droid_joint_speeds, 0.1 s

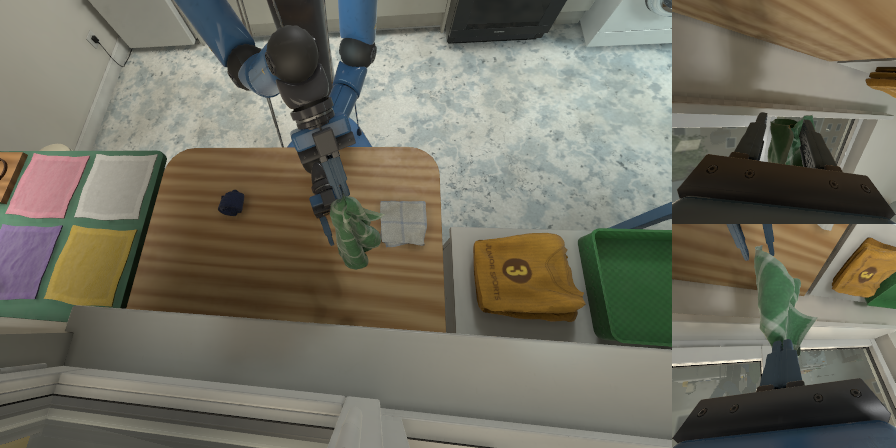R joints -45 39 95 -13 -92 14, 585 208 534, 63 29 -72, -42 91 0, 2. L joints -20 -1 83 -90 -41 95, 605 186 290, 92 38 -11, -38 93 0, 47. Torso joints 718. Base. Camera 812 276 1028, -31 -14 -94, -8 99 -12

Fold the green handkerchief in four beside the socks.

[0.00, 0.00, 0.00, 0.00, 0.00, 0.00, 0.99, 0.01, 0.00, 0.00, -0.01, 0.01, 0.01, 0.53, 0.000, 0.000, 0.000, 0.00]
